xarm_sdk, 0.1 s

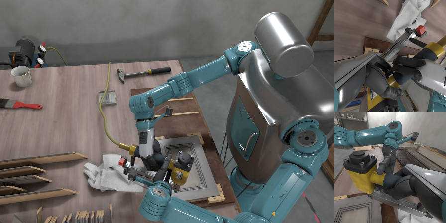R 498 122 975, -48 28 -83, 54 84 -3, 0, tips 14 44 122, 20 52 122, 5 51 121. L 478 138 992, -49 -87 0, -3 2 100, 56, tips 15 -6 124, 21 -76 125, 4 -77 124. Base. Camera 645 662 1784, -19 -69 -70, -98 19 8
right.set_servo_cartesian([498.1, 122.5, 974.7, -178.1, -33.4, 146.4])
right.set_gripper_position(0)
right.move_thumb(14.1, 44.4, 121.9)
right.move_index(20.1, 51.8, 122.0)
right.move_middle(4.6, 51.2, 121.4)
left.set_servo_cartesian([478.3, 138.2, 992.5, 89.9, -1.8, -29.2])
left.set_gripper_position(495)
left.move_thumb(15.4, -5.7, 124.1)
left.move_index(20.7, -76.4, 124.7)
left.move_middle(4.2, -76.7, 124.1)
base.move(0.0, 0.0, 0.0)

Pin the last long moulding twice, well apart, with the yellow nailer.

right.set_servo_cartesian([509.3, 108.7, 969.7, -178.1, -33.4, 146.9])
right.move_thumb(21.0, 66.8, 111.1)
right.move_index(19.5, 34.4, 114.3)
right.move_middle(4.7, 48.8, 120.1)
left.set_servo_cartesian([488.5, 124.6, 987.5, 89.8, -1.7, -29.2])
left.set_gripper_position(609)
left.move_thumb(15.4, -6.7, 124.1)
left.move_index(20.7, -90.4, 124.7)
left.move_middle(4.2, -90.7, 124.1)
base.move(-0.1, 0.0, 0.0)
